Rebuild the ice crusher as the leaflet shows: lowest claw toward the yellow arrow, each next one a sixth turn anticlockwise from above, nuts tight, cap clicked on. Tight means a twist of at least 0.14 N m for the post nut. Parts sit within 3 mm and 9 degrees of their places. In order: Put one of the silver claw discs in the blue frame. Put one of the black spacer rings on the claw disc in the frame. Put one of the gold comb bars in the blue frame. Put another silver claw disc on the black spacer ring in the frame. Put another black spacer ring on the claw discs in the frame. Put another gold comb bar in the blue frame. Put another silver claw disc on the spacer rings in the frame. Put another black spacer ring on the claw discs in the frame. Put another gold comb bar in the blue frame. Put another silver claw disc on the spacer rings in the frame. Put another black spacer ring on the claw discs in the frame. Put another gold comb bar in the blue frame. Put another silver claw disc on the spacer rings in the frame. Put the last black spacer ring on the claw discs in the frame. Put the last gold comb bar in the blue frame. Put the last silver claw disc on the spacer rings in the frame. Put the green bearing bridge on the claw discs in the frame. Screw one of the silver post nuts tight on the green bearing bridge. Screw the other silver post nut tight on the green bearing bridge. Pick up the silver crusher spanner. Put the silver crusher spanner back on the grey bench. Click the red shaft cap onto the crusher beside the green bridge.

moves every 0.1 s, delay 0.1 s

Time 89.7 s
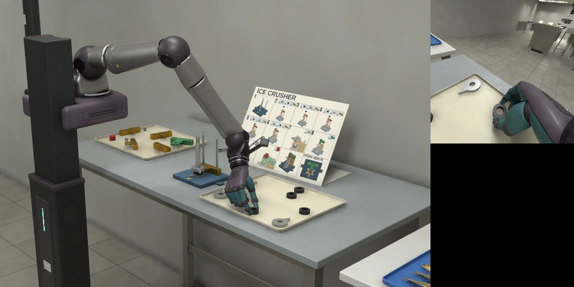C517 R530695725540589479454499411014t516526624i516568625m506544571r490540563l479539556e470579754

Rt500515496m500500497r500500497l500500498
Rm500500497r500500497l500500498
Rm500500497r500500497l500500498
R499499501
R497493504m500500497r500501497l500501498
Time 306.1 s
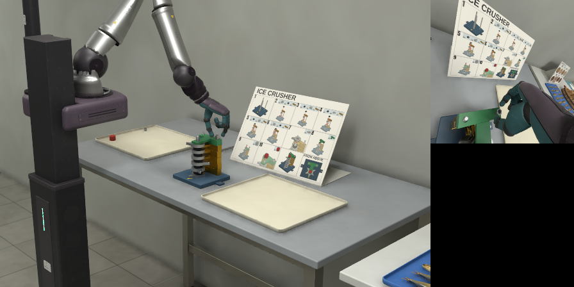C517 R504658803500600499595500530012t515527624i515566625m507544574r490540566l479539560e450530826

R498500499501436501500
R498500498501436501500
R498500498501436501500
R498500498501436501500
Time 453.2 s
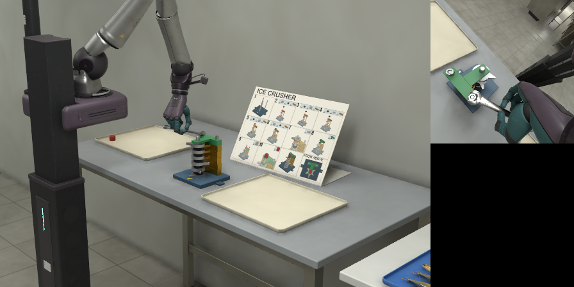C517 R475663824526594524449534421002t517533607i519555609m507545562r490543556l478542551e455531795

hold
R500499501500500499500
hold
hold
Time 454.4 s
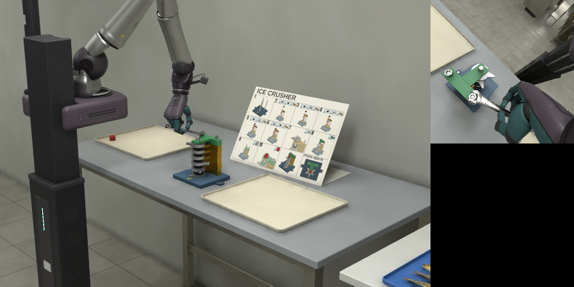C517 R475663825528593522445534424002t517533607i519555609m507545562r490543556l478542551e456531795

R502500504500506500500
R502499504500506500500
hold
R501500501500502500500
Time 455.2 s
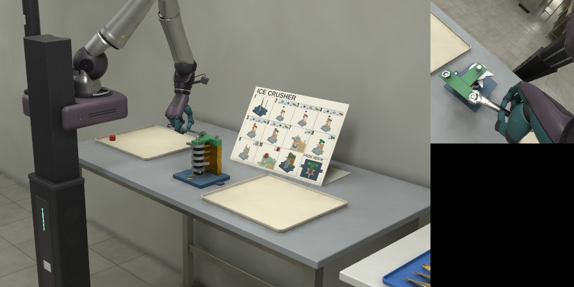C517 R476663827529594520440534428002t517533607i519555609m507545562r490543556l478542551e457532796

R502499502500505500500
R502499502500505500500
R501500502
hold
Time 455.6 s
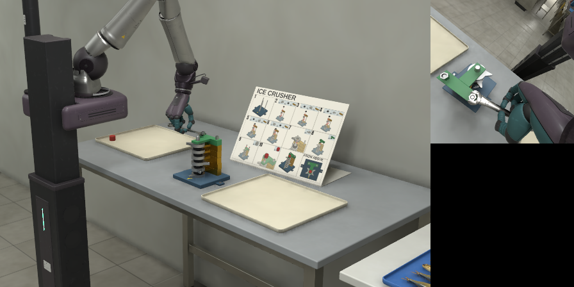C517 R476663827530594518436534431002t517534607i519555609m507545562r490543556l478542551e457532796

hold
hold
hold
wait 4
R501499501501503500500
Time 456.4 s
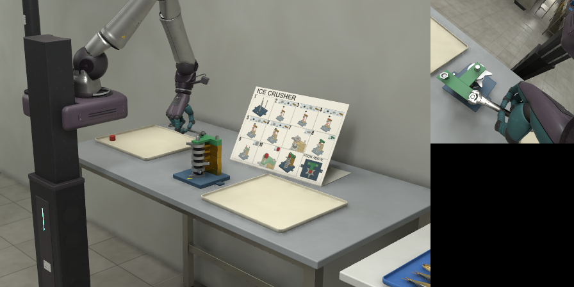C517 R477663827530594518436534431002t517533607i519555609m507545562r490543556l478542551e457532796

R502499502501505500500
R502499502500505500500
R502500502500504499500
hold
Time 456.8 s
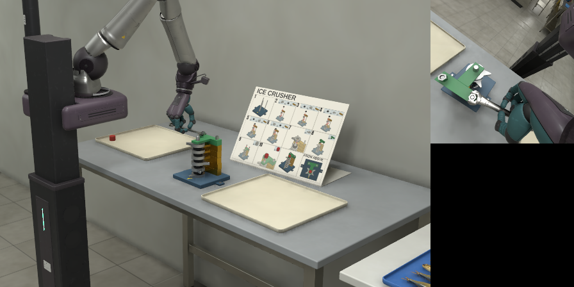C517 R477663828531594517432534435002t517534607i519555609m507545562r490543556l478542551e458532796

hold
R501499501500500500500
hold
hold
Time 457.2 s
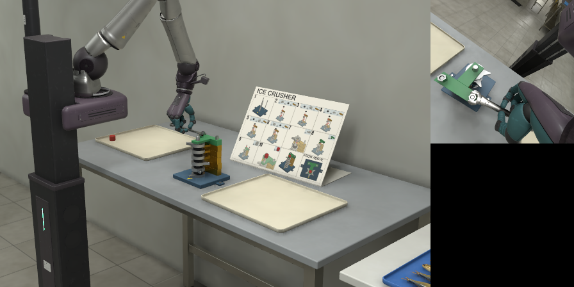C517 R477663828531593517432534435002t517533607i519555609m507545562r490543556l478542551e458532796

hold
R501500501500503500500
R502500502500505500500
R503500503500505500500
R503499503500504500500
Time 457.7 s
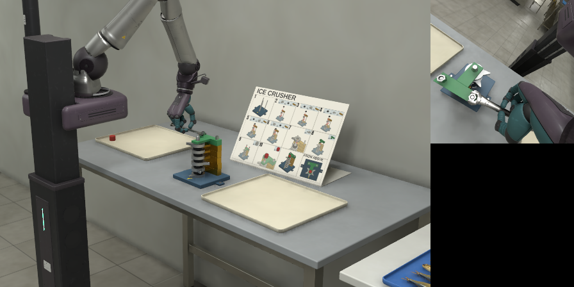C517 R478663829532594516430534438002t517534607i519555609m507545562r490543556l478542551e458533797

hold
hold
R500500500
hold
hold
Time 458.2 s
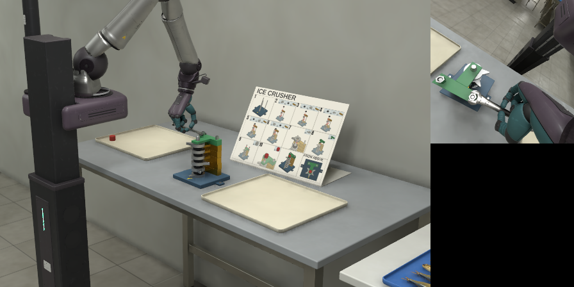C517 R478663829532594515428534440002t517534607i519555609m507545562r490543556l478542551e458533797

R502500501500502500500
R502499502500505500500
R503499502500506500500
hold
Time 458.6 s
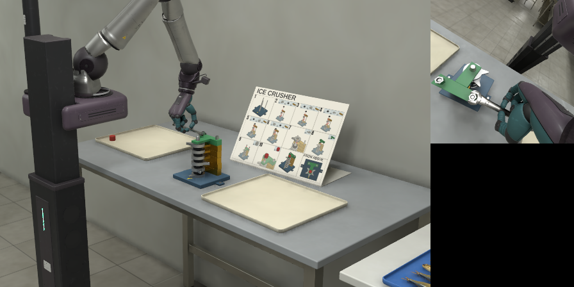C517 R479663829533594513425534443002t517534607i519555609m507545562r490543556l478542551e459533797

R502500501
hold
hold
R499500499500497499500
R498500497500493499500
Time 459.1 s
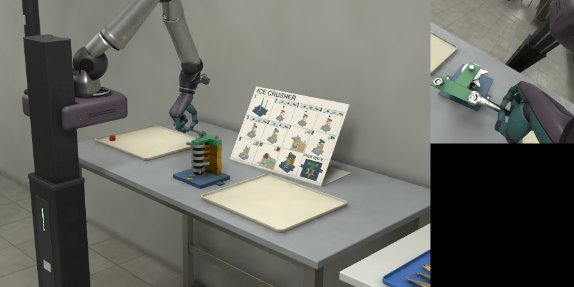C517 R479663829533594513424534444002t517534607i518556609m507545562r490543556l478542551e459534797

R497499496500490500500
R496499495500490500500
R495499496
R494499498500497500500
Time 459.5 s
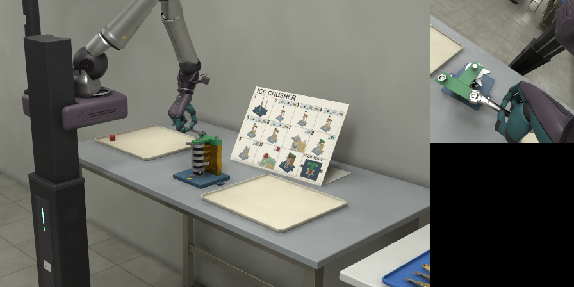C517 R478663829532593516431534436002t518533607i519555609m507545562r490543556l478542551e458533797

R494498501
R493498503
R491498504
R490497504
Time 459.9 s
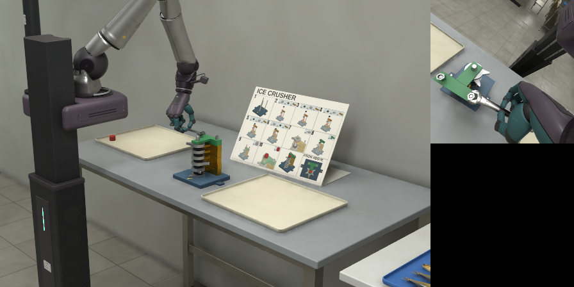C517 R476663829531594517432534435002t518533607i519555609m507545562r490543556l478542551e457532797

R490496505
R490494504
R493495503
Rt499503496i501493497
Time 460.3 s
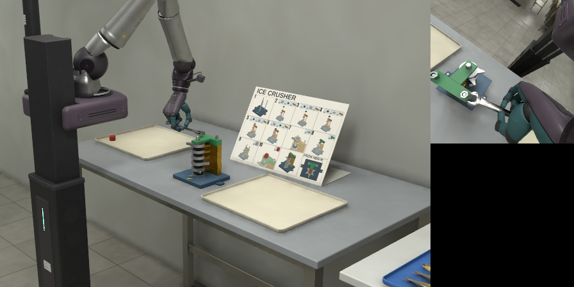C517 R473662831531593517432534435002t517533607i518555609m507545562r490543556l478542551e456531798

hold
hold
R495498506500499500500
R492496515500497500500
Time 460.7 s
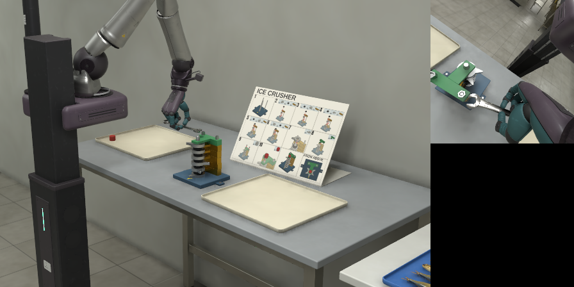C517 R472661831531594517432534435002t516533607i519555609m507545562r490543556l478542551e456530799

R495496528499491500500
R503497537497485501500
R514501541496480501500
R521504540495478501500
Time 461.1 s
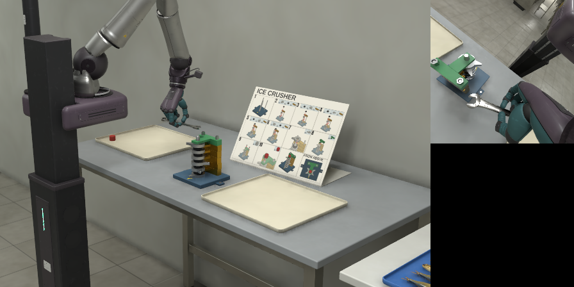C517 R472660842528594518440532426002t516533607i519555609m507545562r490543556l478542551e458533806

R524505537496478501500
R524504534496478501500
R523504532496477501500
R522505530496477500500
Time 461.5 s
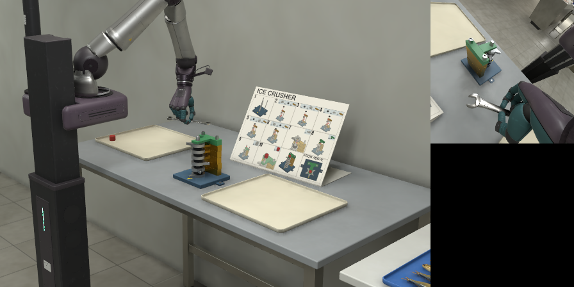C517 R480662855521596520462527411002t516533607i519555609m507545562r490543556l478542551e464541815

R522507529495477500500
R522508527495478500500
R523511525496478500500
R523514523496478501500
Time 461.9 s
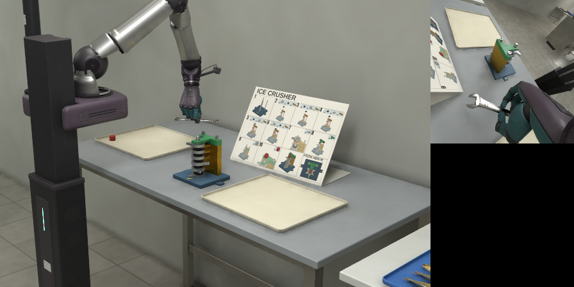C517 R488665866515597519488521403002t516533607i519555609m507545562r490543556l478542551e467548823

R523516521496477501500
R524517521496477501500
R525518521496478500500
R526518521496478500500
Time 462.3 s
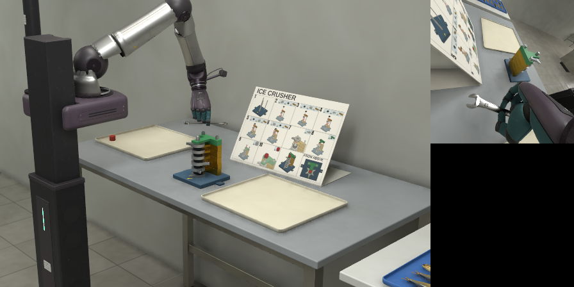C517 R497671874508598518516516403002t516533607i519555609m507545562r490543556l478542551e470557830

R526519523496478500500t501503496i501493496
R528520523496477500500
R530523525496477500500
R532525527496478500500t501504499i501494497
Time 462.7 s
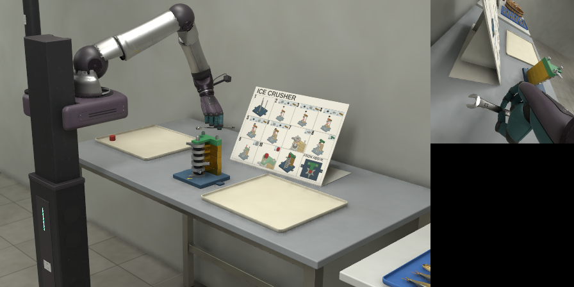C517 R508679883502599513545511411000t517535604i520549606m507545562r490543556l478542551e472567837

R532531528496481501500t501503500i500497499
R531534525497484500500t501504500
R526533519t501504499
R518525512i501497499
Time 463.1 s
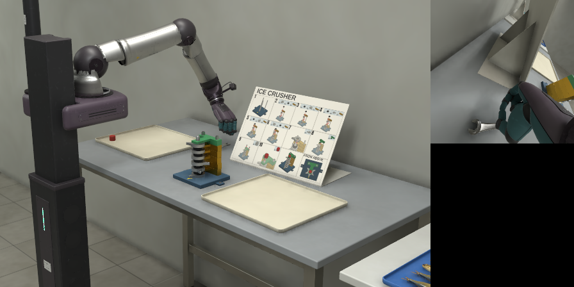C517 R518689891499600509561508421000t517537605i520548606m507545562r490543556l478542551e472582844

R509514505t501504499
hold
R500500500t500501500i499500500m500500501
R499499499500500500500m500499503r500499502l501499502
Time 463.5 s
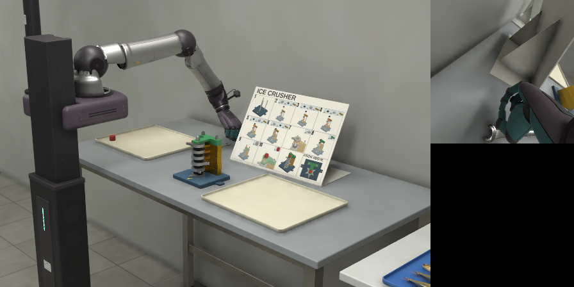C517 R521695894499600509563507422000t518538605i521548607m507545562r490543556l478542551e472587846

Rm500499504r500499503
Rm500499504l501499503
hold
R497499498500499500500t501500500i500501499m500500502r500499502
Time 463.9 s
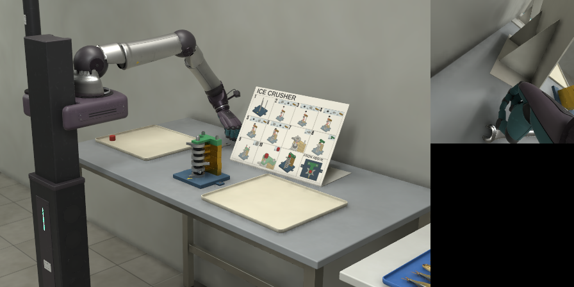C517 R521695894499600509563507422000t517537605i519549607m507544566r490542559l479541554e472587846

R493499496499496500500t500495502i499508500m500499503r500500502l500500502
R487498494498492499500t500491501i498515501m499499504r500500502l500500503
R482498492497488499500t500490502i498515501m499499504r500500502l500500503
R480499491497486498500m500499503r500500502l500499502
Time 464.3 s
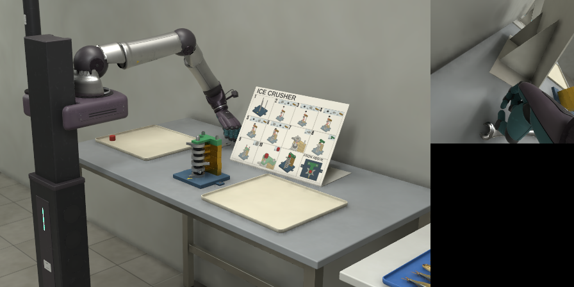C517 R518694892499600507567506426005t517531607i518560608m506543570r490542561l479540556e472583845

R480501491496484498500t500497500m500500502r500500502l500500502
R479503491496484498500m500501502r500500502
R478505491495483499500m500501502l500500501
R480508491496486499500r500499502
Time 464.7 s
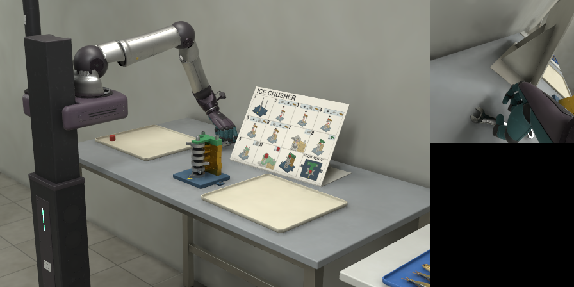C517 R510695889501600502582500442013t518527607i517567608m506543574r490542564l478540559e471577845

R483510492498491499500
R488511494l501499501
R494510496500499500500
R497508498
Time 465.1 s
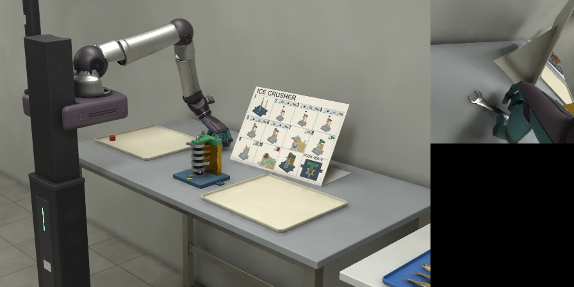C517 R506699887502600500586499449013t518527607i517567608m506543574r490541566l479539559e470577846

R499506499
R499504499
R500503499
hold
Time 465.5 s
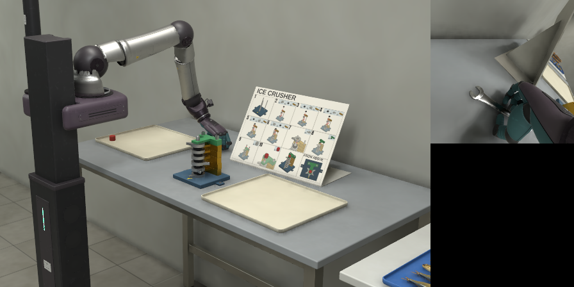C517 R505701887501600500586499449013t517527606i517567608m506543574r490541566l479539560e470579847

hold
Rt500505500i500495500
hold
hold
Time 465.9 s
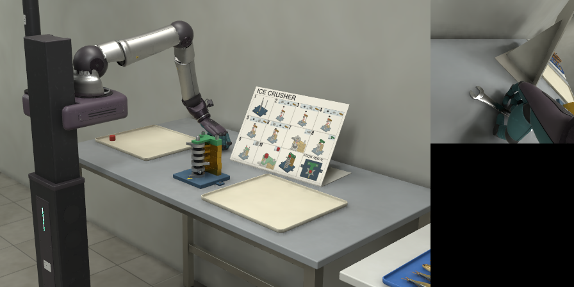C517 R505701887501600500586499449008t517530606i518563607m506543574r490541566l479539560e470579847

Ri500496500
Ri500496500
Rt500502500i500496500
Rt500503501i500496501
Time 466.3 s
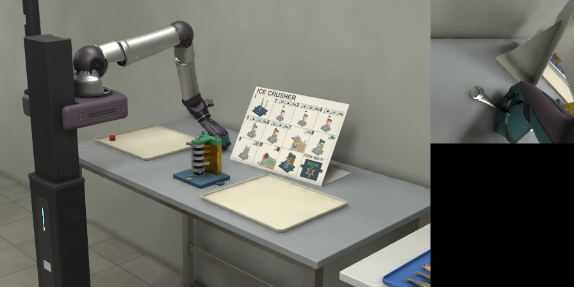C517 R505701887501600500586499449004t517532606i518559607m506543574r490541566l479539560e470579847

Rt500504501i500496501
Rt501500500i500499500
Rt501502498i501498498m500500498r500500499l500500498
Rm500500497r500500497
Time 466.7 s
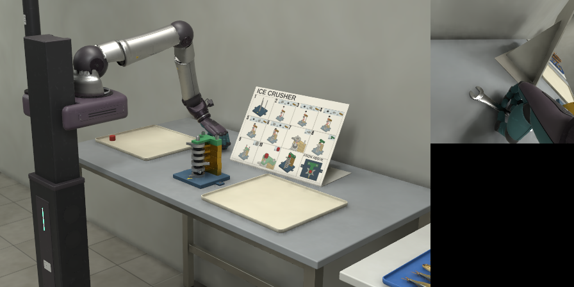C517 R506701887501600500586499449002t518533606i518558607m506543574r490541566l479539559e470579847

Rt500504498i500496498m500500497l501500497
Rt500503499m500500497r500500497
Ri500497499m500500497r500500497l501500497
hold
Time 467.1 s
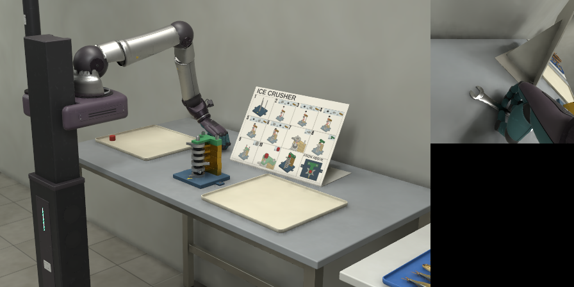C517 R505701887501600500586499449001t518534606i518558607m507544570r491540562l479539556e470579847

Rm500500497r500500497l500500498
hold
Rm500500497r499501498l500501498
Rm500501498l500501499
R499498499m500501500r499501500l500501500
R499496499m500500502r500500502l500500502
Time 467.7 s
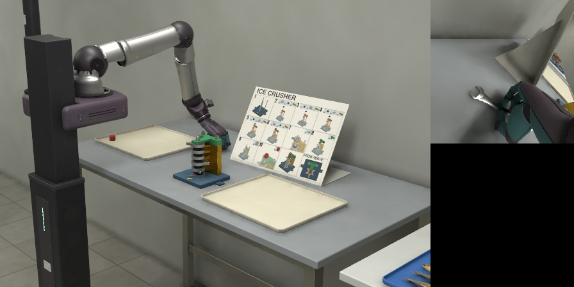C517 R505701887501600500586499449002t518534606i518558607m507544566r490541559l479540553e470579847

R499495499i501496499m500500503
R500494499t500503499r500500502
R500494499
R500494499t500505498i500495498
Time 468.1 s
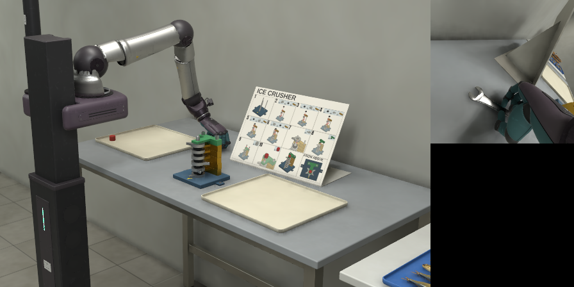C517 R505699887501600500586499449001t518534606i519557607m507544568r490541561l478540555e470577846

R499495499t500506497
R499496499t501507497i501494498m500500499r500500499
R500497499t501508496r500501499l500500499
R500497499t501509495i501494497m500500498r500501498
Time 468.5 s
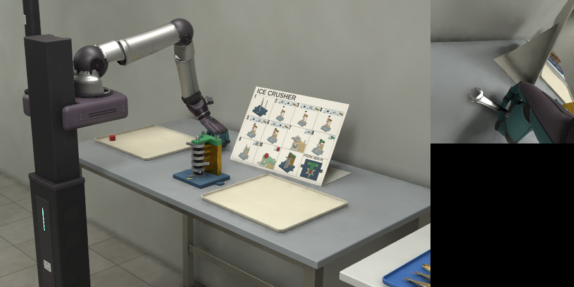C517 R505698887501600500586499449001t517534607i519555607m507544568r490541560l478540555e470576846

Rt501511495i501493497l500501499
hold
Rt501512494i501492497m500500499r500500499l501501499
Rt502513492i502492496m500500499l501500499
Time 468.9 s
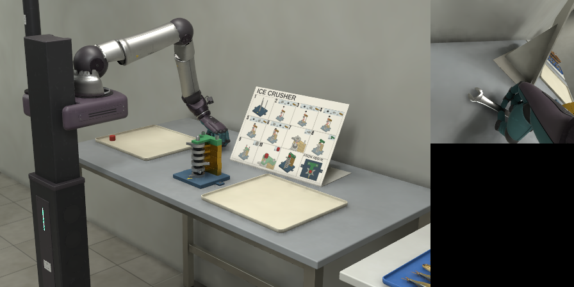C517 R505698887501600500586499449000t517534608i519555607m507544566r490542559l478541554e470576846

hold
Rt502514491i502491495m500500498r500501498l500500499
hold
R500499499t501515490m500501498l500501498
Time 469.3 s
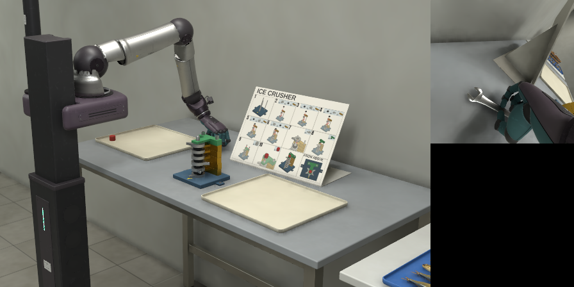C517 R505698887501600500586499449000t518534608i521555606m507544564r490542557l478541552e470576846

hold
hold
R503496500
R507494500499500499500
R511492501497503496500
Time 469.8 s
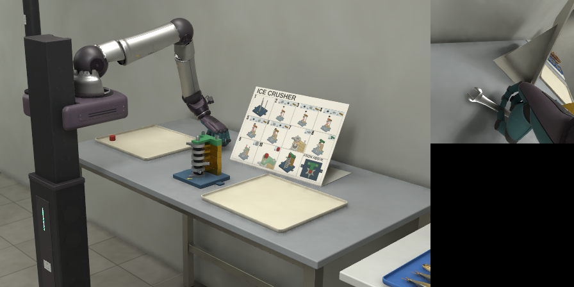C517 R506697887501600499586498449001t518534608i521555606m507545563r490543557l478542551e470576846

R512493501495505492500
R512495502494507489500
R511497502493508488500
R510498501492508488500
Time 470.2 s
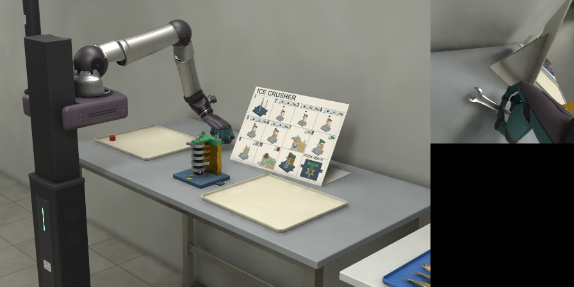C517 R511695887512599492581485443001t518534608i521555606m507545563r490543557l478542551e467579851

R510499501492508488500
R510499501493508488500t502516489i500492497m500500499r500501499
R510499501493508488500
R511499501493508488500
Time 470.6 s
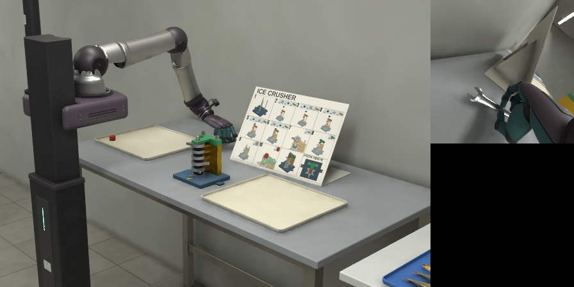C517 R516695888526594479571467437001t518534608i521555607m507545562r490543556l478542551e463587858

R511500501492508488500
R512501502493508488500
R512501502493507488500
R512502502495506491500
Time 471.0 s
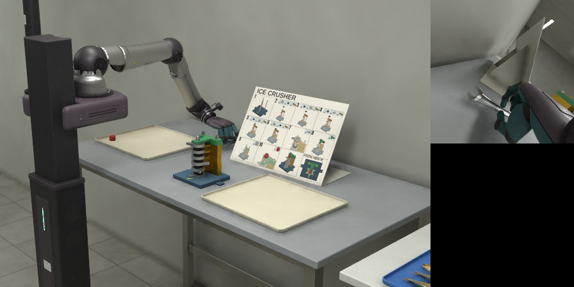C517 R520695888536588469560453435001t518534608i521555607m507545562r490544556l478542551e458599864

R511503501496504494500
R507504500
R503505499
R501504499
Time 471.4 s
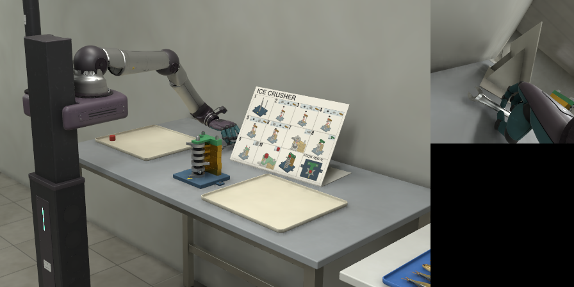C517 R523697889539585465555448435001t518534608i521555607m507545562r490544556l478542551e456608865

R500503499
hold
hold
Rt502516488i500494499
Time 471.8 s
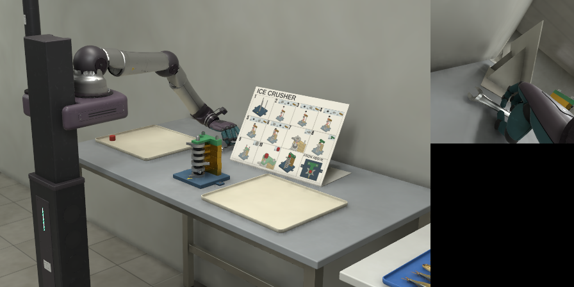C517 R524697889539585465555448435001t518534608i521555607m507545562r490544556l478542551e455609865

Rt501513491i500495500
hold
hold
R500501498500500499500t502512492
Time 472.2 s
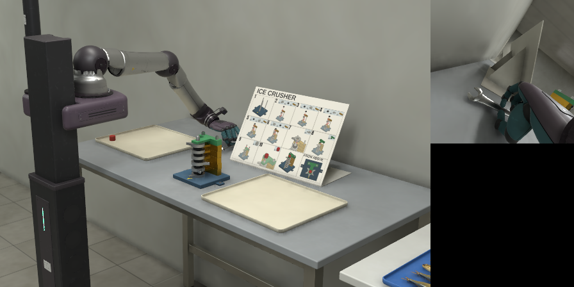C517 R523697889539585465555448435001t518535607i521557609m507545562r490544556l478542551e455609865

hold
hold
hold
Rt502508496
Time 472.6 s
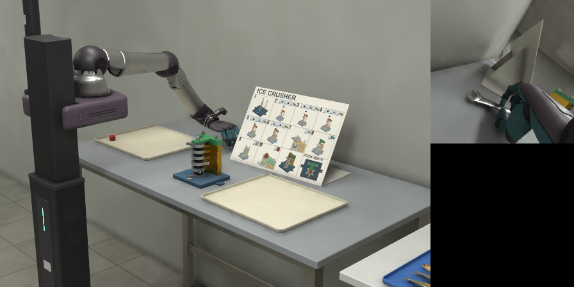C517 R524698889539585465555448435000t518539604i521559612m507545562r490544556l478542551e455609865

Rt502507497
Ri500490494
hold
Rt501506497
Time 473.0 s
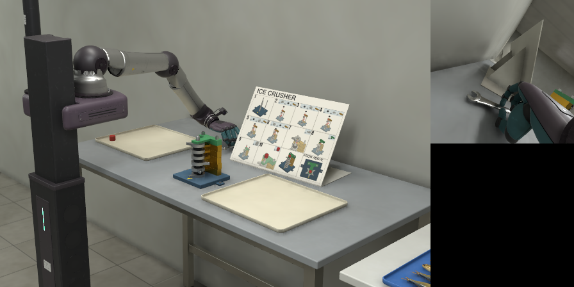C517 R524698889539585465555448435000t518539604i521559612m507545562r490544556l478542551e455609865

R499499499501500501500
R499498499504500503500
R498498500507501506500t502506498
R498497500511501508500i500490493
R498497501513502510500
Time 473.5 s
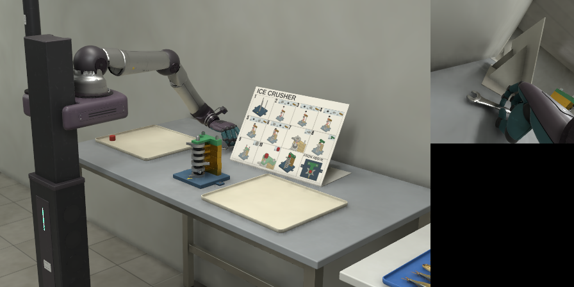C517 R523698889534589471557456431000t518538604i521559612m507545562r490544556l478542551e458604863

R498497502514502511500
R498497502515502512500
R497497502516502512500
R497496502517502513500
